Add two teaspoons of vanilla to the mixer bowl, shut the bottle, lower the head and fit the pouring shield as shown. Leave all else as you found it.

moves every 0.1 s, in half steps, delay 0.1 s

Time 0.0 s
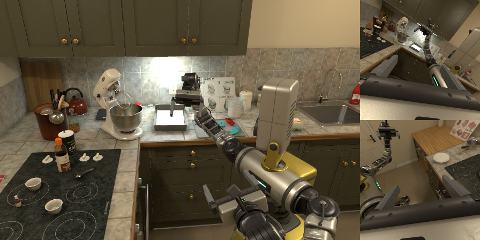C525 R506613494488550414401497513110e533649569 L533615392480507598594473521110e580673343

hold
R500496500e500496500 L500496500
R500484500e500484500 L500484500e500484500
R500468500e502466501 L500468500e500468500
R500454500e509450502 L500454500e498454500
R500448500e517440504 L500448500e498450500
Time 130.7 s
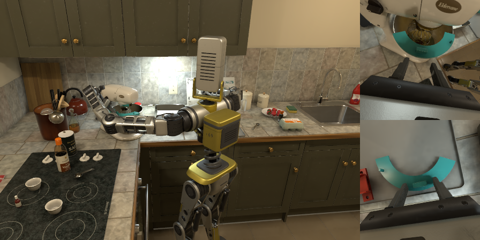C525 R553708693505590456401500488064e597646664 L393659612531578554587500450055e418637527

hold
R500500500500500500460
R500500500500500500460
R500500500500500500460
R500500500500500500490
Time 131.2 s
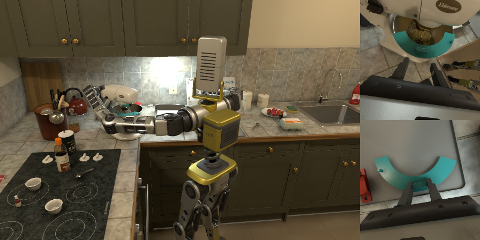C525 R553709693505590456401500488035e598646664 L393659612531578554587500450055e418637527

R500500500500500500490
R500500500500500500490
hold
hold
hold
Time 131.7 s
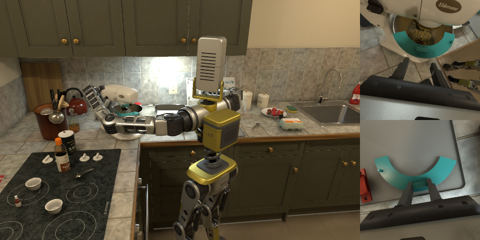C525 R553709693505590456401500488035e598646664 L393659612531578554587500450055e418637527

hold
R500492500
R500482500
R500462500
R500444500
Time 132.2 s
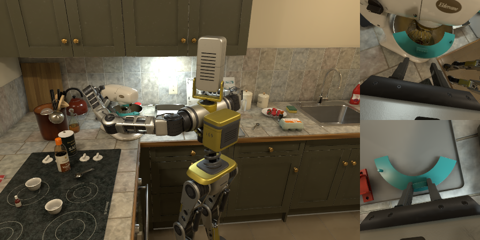C525 R553707693505590456401500488035e598646664 L393659612531578554587500450055e418637527

R496428493500504500500
R489426482500508500500
R479442460500516500500
R468460438500524498500e530482490
R460472424498532499500
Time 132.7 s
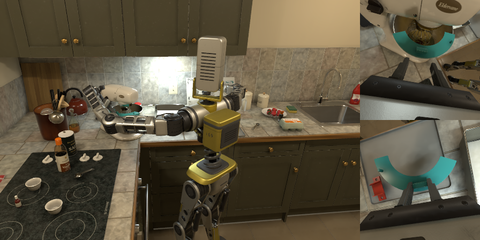C525 R551690689502590457400500495035e602641663 L393659612531578554587500450055e418637527

R456478416498536500500
R455480414498536500500
R457480420499532502500
R466486439499526502500
R477492458498518500500
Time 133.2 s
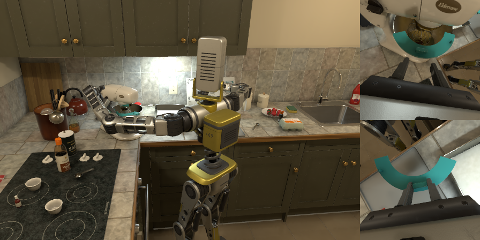C525 R538683665488590458404500528035e611638659 L393659612531578554587500450055e418637527

R488496478
hold
hold
R500500502500502500500
hold
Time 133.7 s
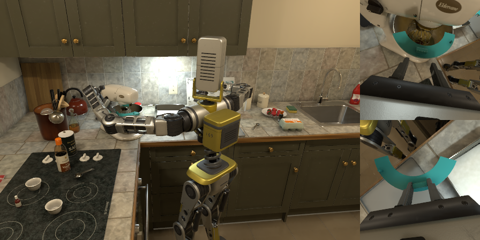C525 R536682661486590458406500533035e611638659 L393659612531578554587500450055e418637527

R500500500500500500500
hold
B500500506
B500500517
B500500531
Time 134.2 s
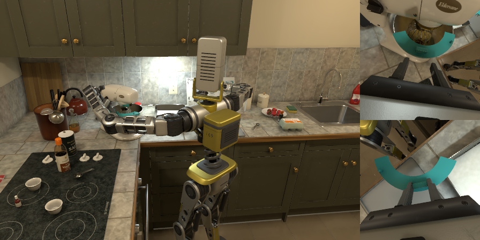C525 R536683662486590458406500533035e611638659 L393659611530578555587500451055e418637527

R498500499 L498500499 B500500542
L497500497 B500500552
R498500500 B500500561
B500500568
R498498499 B500500573
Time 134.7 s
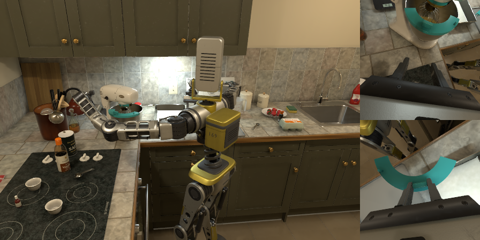C525 R516683659493590456401501517035e591638669 L384659585521578559594500466055e424637506

B500500576
B500500577
L501500498 B500500575
B500500571
L500500500 B500500565
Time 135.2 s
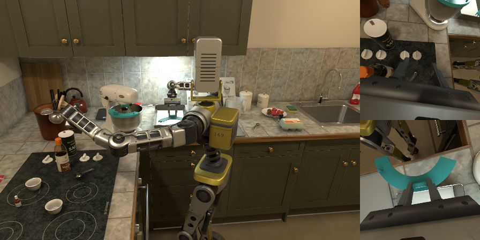C525 R486682647506590456401501488035e554638678 L380659538503578562600500494055e440637474

B500500557
B500500548
L500500502 B500500537
R502500501 L501500504 B500500526
L499500504 B500500513
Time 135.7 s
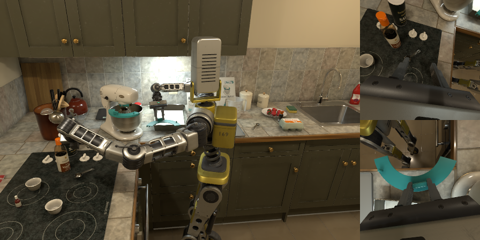C525 R467682633515590458405501468035e528638678 L385659506491578562599500515055e457637455

L499500504
R500500502
hold
hold
R500500502
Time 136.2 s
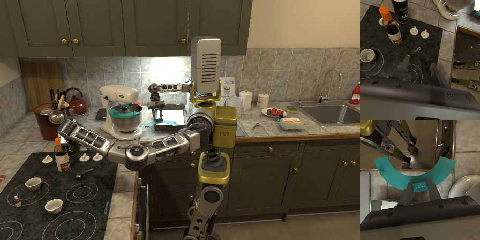C525 R465682632515590459406500466035e525638678 L386659503489578562599500517055e459637453

R504498515500504500500
R509494535500510500500
R513490561500518500500
R517488582500524500500
R513484592500528500500
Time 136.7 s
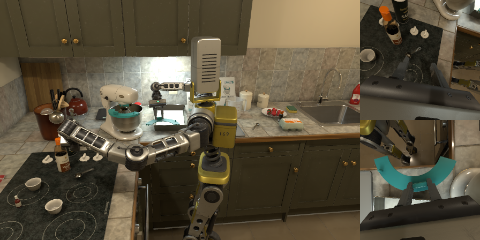C525 R467681639512590458404500473035e531637678 L386659503489578562599500517055e459637453

R505478594500530500500
R493474593500532500500
R482472589500534500500
R465468581502536500500
R450464573502536500500
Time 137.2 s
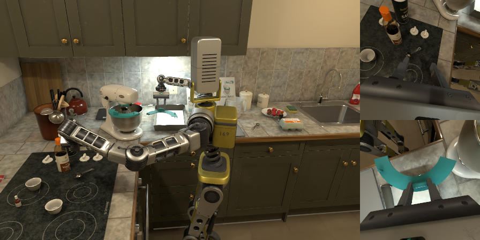C525 R467675664499589455400500502035e539635679 L386659503489578562599500517055e459637453

R435458562500534500500
R424458550500534500500
R416458536502532500500
R411460525502528501500e418478478
R412462512502524501500
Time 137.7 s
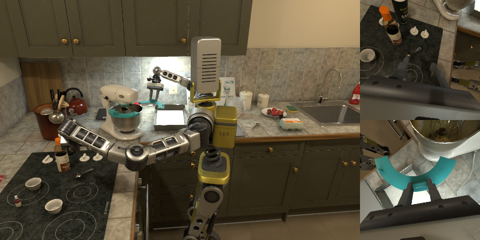C525 R450665681486589458406501534035e522635677 L386659503489578562599500517055e459637453

R418470501502522500500
R433488480502514500500
R450502465500506502500
R470508464500502502500
R483508473
